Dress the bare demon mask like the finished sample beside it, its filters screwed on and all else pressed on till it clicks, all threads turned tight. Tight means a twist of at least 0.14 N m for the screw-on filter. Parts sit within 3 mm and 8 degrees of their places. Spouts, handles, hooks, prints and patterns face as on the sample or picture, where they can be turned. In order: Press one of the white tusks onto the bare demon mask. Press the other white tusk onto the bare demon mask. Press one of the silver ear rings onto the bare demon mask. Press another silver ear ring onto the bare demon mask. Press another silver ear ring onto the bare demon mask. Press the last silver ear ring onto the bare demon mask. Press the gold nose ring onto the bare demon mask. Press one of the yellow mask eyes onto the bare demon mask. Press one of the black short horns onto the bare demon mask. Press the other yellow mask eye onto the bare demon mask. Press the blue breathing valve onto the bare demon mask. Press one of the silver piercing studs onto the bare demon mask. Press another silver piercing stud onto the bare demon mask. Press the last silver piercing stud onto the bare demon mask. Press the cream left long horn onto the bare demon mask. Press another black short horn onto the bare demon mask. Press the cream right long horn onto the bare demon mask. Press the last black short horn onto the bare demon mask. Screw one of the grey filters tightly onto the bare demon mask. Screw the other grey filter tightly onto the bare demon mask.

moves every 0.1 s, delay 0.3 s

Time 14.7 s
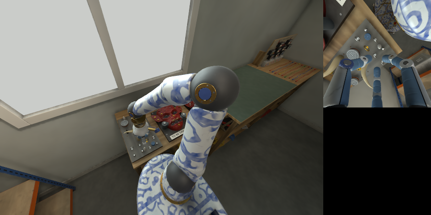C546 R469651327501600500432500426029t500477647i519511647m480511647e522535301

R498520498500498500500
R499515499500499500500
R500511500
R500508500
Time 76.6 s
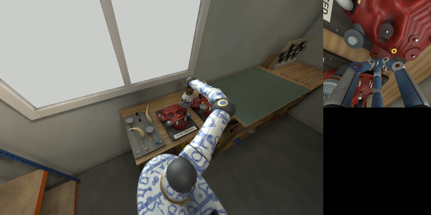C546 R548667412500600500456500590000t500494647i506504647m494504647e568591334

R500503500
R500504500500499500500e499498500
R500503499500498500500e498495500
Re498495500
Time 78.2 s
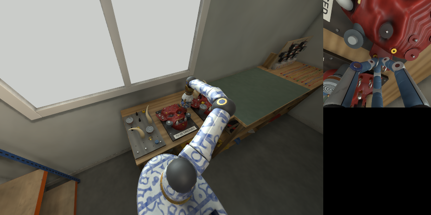C546 R547666411500600500456500590000t500494647i506504647m494504647e567589334

R501503501
R502504501
R502505502
R501505502
R500504501
R500503500
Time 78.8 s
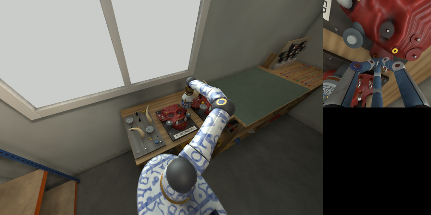C546 R548668412500600500456500590000t500494647i506504647m494504647e567590334

R499502499500499500500
R499501499
R499500499500499500500
hold
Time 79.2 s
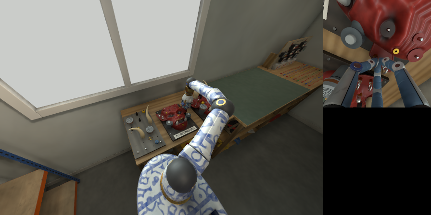C546 R548669412500600500455500589000t500494647i507504647m494503646e567590335

Rt500506497i493496496m506497497
hold
R500501500t500508497i491494495m508496496
R500503500t500512493i485491490m513492491
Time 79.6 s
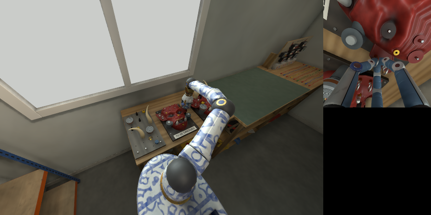C546 R548669412500600500454500589000t500494647i507504647m494503646e568590334

R500506500t500516491i481488486m518489487
R500508501t500518489i479488484m520488485
R500510501t500517490
R499512501i480488485
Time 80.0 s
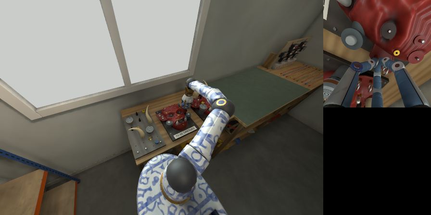C546 R548670412500600500454500589000t500495647i506504647m494504646e568590335

R499514502
R499515502
R499516502
R499517502
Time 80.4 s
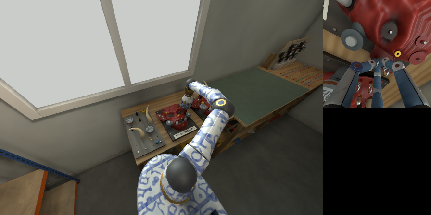C546 R548671412501600500455500589000t500496646i505504646m495504646e568591336

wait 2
R499511503
R499506503
R499502502
R499500502t500515491i481488486m519489486
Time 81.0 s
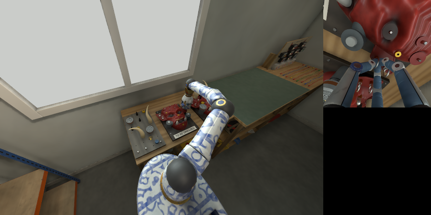C546 R548671412501600500455500589000t500496645i505504646m495504646e568591336

R499499502t500508494i488492491m512493491
Rt500495499i501500498m499501498
Rt500486500i511506500m489506500
Rt500486501i511507501m488507501
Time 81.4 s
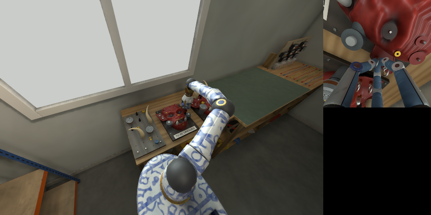C546 R548670411501600499454501589000t500496646i505503646m495503646e568591335

Rt500490501m490506502
hold
hold
hold
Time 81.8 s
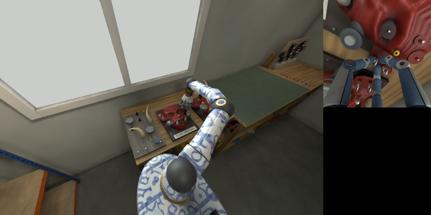C546 R548670412500600500454500589018t500482646i514508646m486508646e567591335

hold
R500497500
R500489500
R499480499t500499500i501501500m499501500
R495475495500503500500
R488475488500506500500t500499500i501501500m499501500
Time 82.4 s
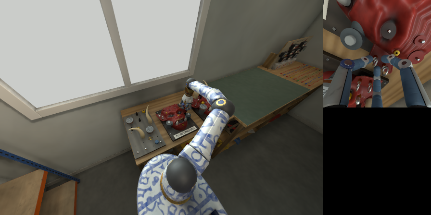C546 R548669412500600500454500589024t500480646i517510647m483510647e567590334

R477479478500509500500
R468485469500511500500
R462492464500514501500
R460497462500515501500
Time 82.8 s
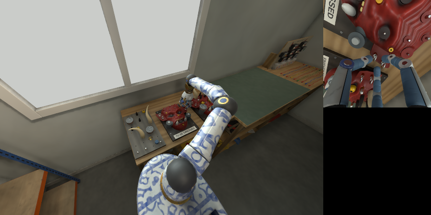C546 R544659408500600500460500592026t500479646i518510647m482511647e567581330

R460500462499516501500
R460501462499517501500
R459501462499518501500
R459501461500518501500
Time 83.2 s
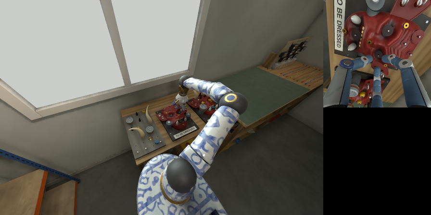C546 R529656393501600501479499598027t500479646i518511647m482511647e566570323

R459501461500518501500
R459501461499518501500
R459501462499518501500
R459502462499518501500e478482497
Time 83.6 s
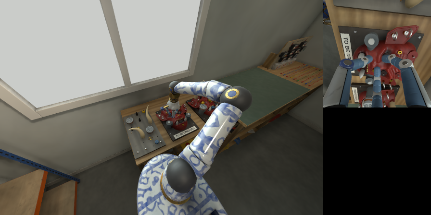C546 R512657377501600501505499600027t500479646i518511647m482511647e560560319

R459504462500517501500e476484499
R460507462500516501500
R461512464499515501500
R464518467499514502500
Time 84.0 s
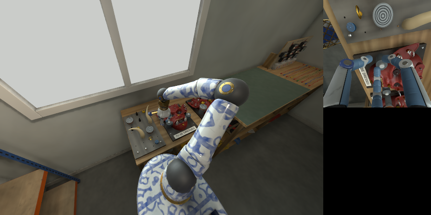C546 R498657362501600500528499596027t500479646i518511647m482511647e552554318

R473523475500511502500
R483524483500508501500
R491520491499505500500
R496514497499503500500
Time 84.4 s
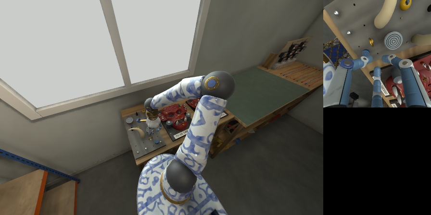C546 R480664346500600500550500586027t500479646i518511647m482511647e536548321

R499508499500501501500
hold
hold
hold
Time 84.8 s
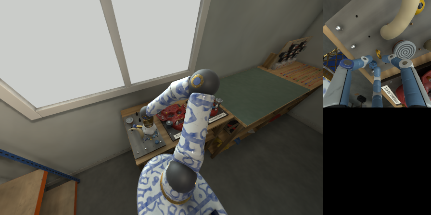C546 R477671342501600500556500583027t500479646i518511647m482511647e531550325

hold
R500506501
R500512501
R500516501
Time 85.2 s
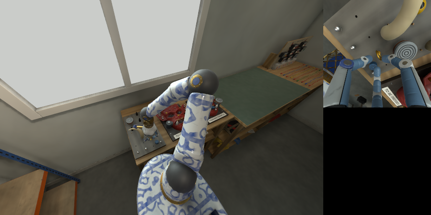C546 R477672342500600500556500583027t500479646i518511647m482511647e531550325

R500515500t500502500i497498500m502498500
R500511500t500505500i495497500m504497500
R500507500m504497500
R500503500t500505500i495497500m505498500
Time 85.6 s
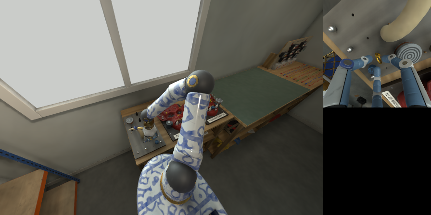C546 R477678342500600500556500583026t500479646i518510647m482510647e529554330

Rt500505500i495497500m505498500
Ri495497500m505498500
Rt500505500i495497500m505497500
Rt500505500i495497499m505497499
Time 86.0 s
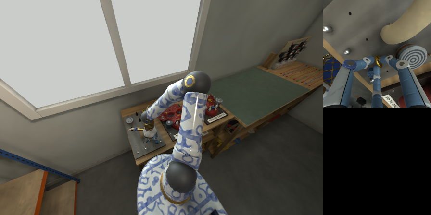C546 R477680342500600500556500583015t500485646i513507647m486508647e528555331

Rt500505500i495497499m505497499
Rt500505500i496497500m505497500
Rt500505500
Rt500504498i494497497m505497497
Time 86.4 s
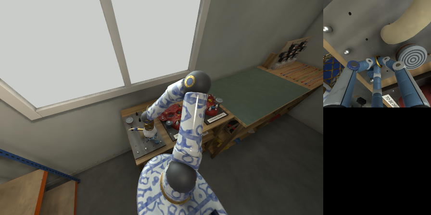C546 R477680342500600500556500583001t500491647i507504647m492505647e528555331

Rt500506497i492496496m506496496
Rm507496496
Ri493496496
R500499500
R500492500
R501483501
R506472504499500499500
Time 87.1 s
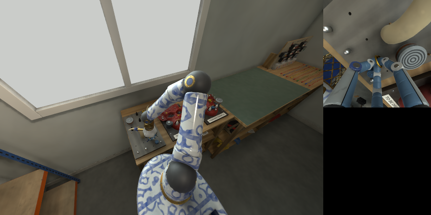C546 R477680342500600500556500583000t500493647i506504648m493504647e528554331

R513465509498500499500t500508497i490494495m509495495
R523465518497500499500
R532469526497500498500
R537476531496500498500t500506497i492495495m508495496
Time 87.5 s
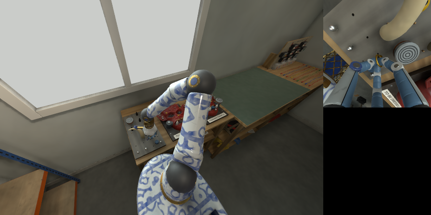C546 R479671344501600499556500583000t500493647i506503648m494504647e534550324

R540482532496500498500i493496495m507495496
R542486533496500498500
R542490533496500498500m508495496
R542492534497500497500t500507496i492495495m509495495
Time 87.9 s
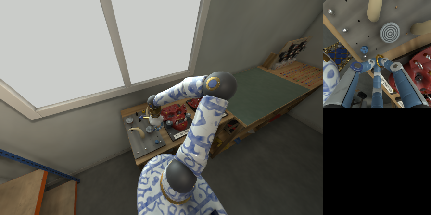C546 R490660353502600495556503583000t500494648i505503648m494504648e543549319

R542492534497500497500i491495495
R541493533497500497500m509494495
R540494532497500498500i491494495
R535497528498500498500
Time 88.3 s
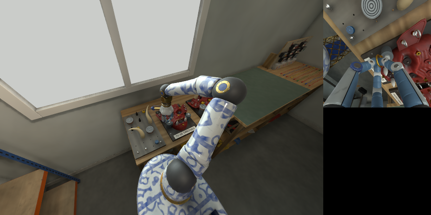C546 R509655369505599489556506583000t500494647i505503647m494504648e553556320

R529500523499500498500
R519503515i491495495
R510504509500500499500
R504503504
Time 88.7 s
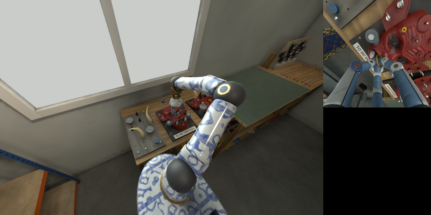C546 R525652381506599485556509582000t500494647i505503648m494504648e557562324

R501501501
hold
hold
R499502499
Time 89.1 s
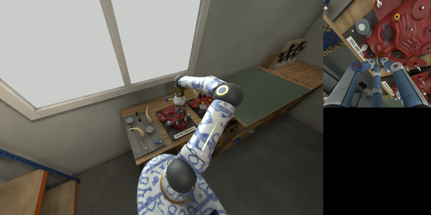C546 R529654385507599484556509582000t500494647i505503648m494504648e557564325

R499503498
R500504498
R502505499
R503505500
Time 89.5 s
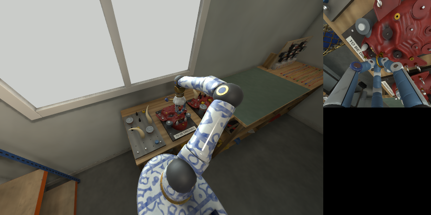C546 R529654384507599485556509582000t500494647i505503648m494504648e557564325

R503505500
R501504500500499500500
R500504500500498500500
R500504501499496500500
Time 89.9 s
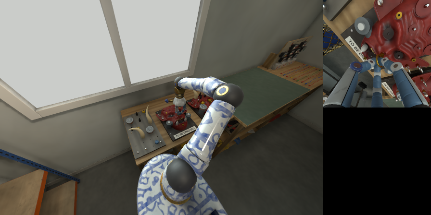C546 R530656384507599485556509582000t500494647i505503648m494504648e558564325

R500504502499495501500i490494494m509494494
R500503503500494500500t500507497i491496495m509495495
R501503503501494499500
hold
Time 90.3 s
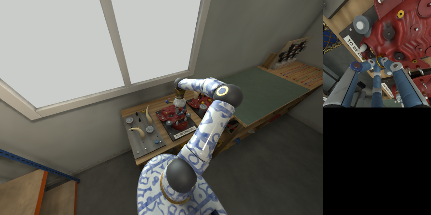C546 R530658384508598484554509584000t500494647i505502648m494504648e558565326

Rt500507497i492495495m508495495
hold
hold
Rt500505498i494497497m505497497
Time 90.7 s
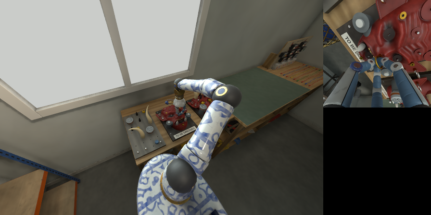C546 R530659385509598485547509588000t500493648i506503648m494504648e558566327

hold
Rt500504497i495498497
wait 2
Rt500505497i494497496m506496496
R500500500500502500500
R499500500500506500500
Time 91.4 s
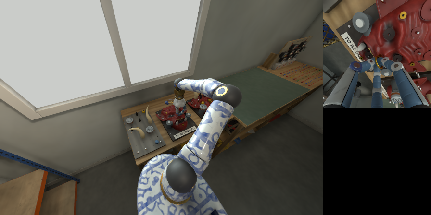C546 R530659385509598485547509588000t500493647i506503648m493504648e558566327

R499500500500510500500
R500500500500512500500i494498497
R500500500500510500500t500506497i492496496m507495496
Rt500505498i494497497m506496497
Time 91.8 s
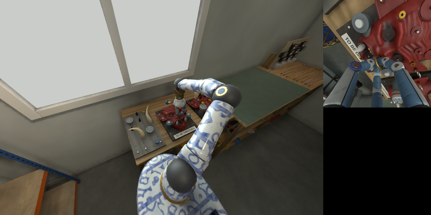C546 R530659385509598485552509585000t500493647i506504647m494504647e558566327

hold
Ri493497497
Ri493496497
R500500500500502500500t500506498m507496497
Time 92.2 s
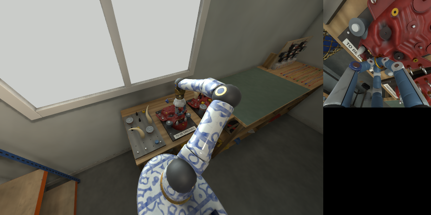C546 R530659385507598484561509578000t500493647i506504647m493504647e558566327

R500500500500506500500
R500501500500508500500
R500501500500509500500m506496496
R500501500500507500500i494496497
R500501500500504500500
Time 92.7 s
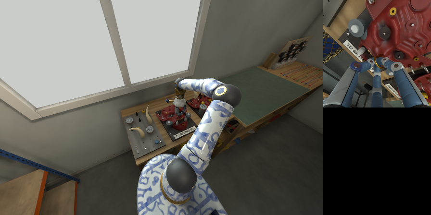C546 R530659385506598483567509574000t500493648i506503648m493504648e558566327

Ri493496496m507496496
Rt500507497i492496496m508496496
Ri492495495m508495495
R499502501t500510494i488493492m512493492
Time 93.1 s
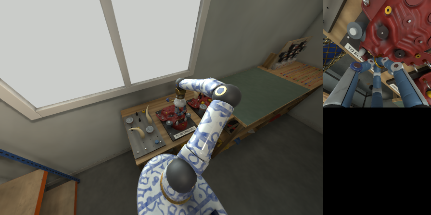C546 R530659385505598483572509569000t500493648i506503648m493504648e558566327

R499505501t500514492i483490488m517490489
R500507500t500518490i479488485m521488485
R500509500t500518489i478487484m522487484
R500511500
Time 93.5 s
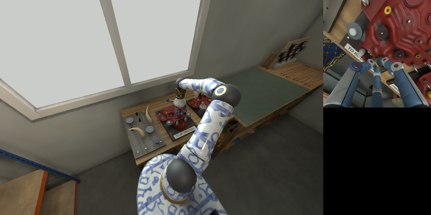C546 R530660385505598483572508569000t500493647i505503647m494503647e558566327

R500512500
R500512500m523488484
Ri480488486
hold
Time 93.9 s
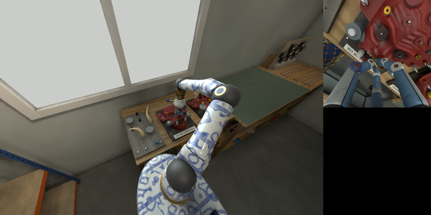C546 R530660386505599484572508569000t500493647i503502645m493502647e558566328

hold
R500508499
R500504499
R500502500
R500500500m522489484
Rt500511493i487492490m515493489
Rt500497497i501501497m501501496
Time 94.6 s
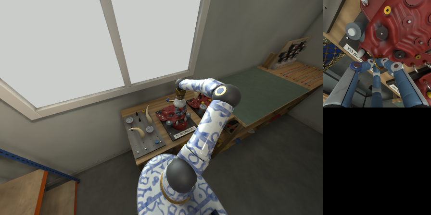C546 R530660385505599484572508569000t500493647i504503646m493502647e558566327

Rt500488499i512506500m490507499
Rt500488500i512507501m490507500
Rt500490501i511507502
Rt500496501i511507503m495503501
Ri506504501
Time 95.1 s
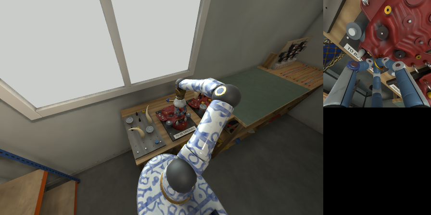C546 R530660385505598483572508569007t500486645i508504644m490506645e558566327

Ri502501500
R500499500i499499500
R500497500
R500489500
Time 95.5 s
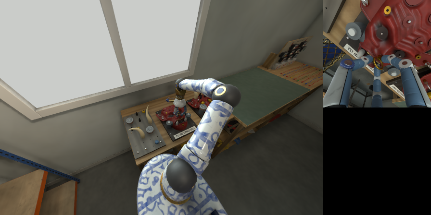C546 R530660385505598483572509569025t500480647i519511647m483510647e558566327

R499482500t500497500i502501500m497501500
R496480501t500493500i506504500m494504500
R490481504501500501500
R476484509501499501500
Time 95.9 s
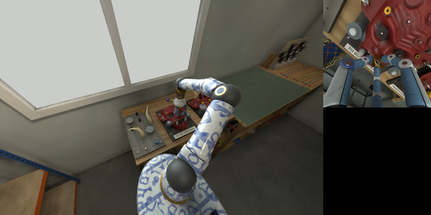C546 R530657385505598483572508569025t500480647i518510647m483510647e557564326

R463487513501498501500i502501500m498501500
R453490517502498501500
R449491518503498501500
R448492519504498501500
